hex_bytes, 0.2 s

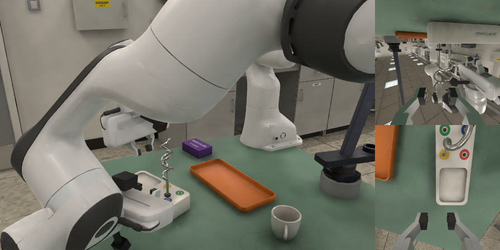R -122 368 794, 19 97 -18, -67 0 -74, 30. L -90 364 579, 52 17 84, -85 0 53, 33. Camera 477, 0 35 94, 100 1 0

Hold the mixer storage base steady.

8287FF84E8008008009FF81480B82F80080080094D
